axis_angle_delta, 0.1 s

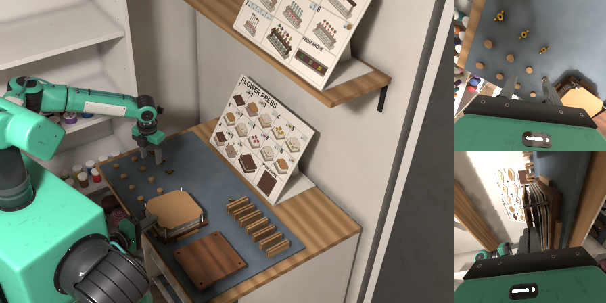R 507 130 66, 100 -4 -8, -8 0 -100, 3. L 679 312 114, 0 0 -100, 12 -99 0, 55. Base. Camera -283 -822 1366, 59 49 -64, 64 -77 0

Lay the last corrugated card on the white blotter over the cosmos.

right position: -0.1 0.0 -0.2; rotation: 0.06 0.85 0.52 0.1; gripper: 0.0
left position: 0.0 0.0 0.0; rotation: 0.63 -0.76 -0.16 0.1
base: 0.0 0.0 0.0
